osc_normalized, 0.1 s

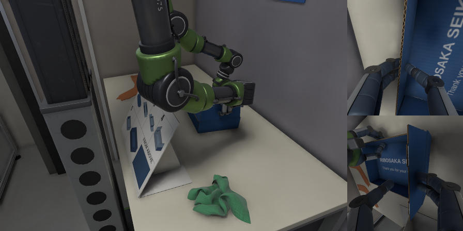R 431 94 132, 8 54 -84, -4 -84 -55, 45, tips 0 -31 145, 12 30 146, -12 31 147. L 539 246 44, 21 -3 -98, -97 8 -21, 0, tips 0 6 145, 12 -9 146, -12 -8 147. Base. Camera 0 -667 625, 23 81 -53, 95 -30 -4

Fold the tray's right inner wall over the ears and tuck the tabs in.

[-0.003, 0.016, -0.003, -0.001, 0.000, -0.005, 0.30, 0.000, 0.000, 0.000, 0.000, 0.000, 0.000, 0.000, 0.000, 0.000, 0.000, 0.000, 0.000, 0.000, 0.000, 0.000, 1.00, 0.000, 0.000, 0.000, 0.000, 0.000, 0.000, 0.000, 0.000, 0.000, 0.000, 0.000, 0.000]
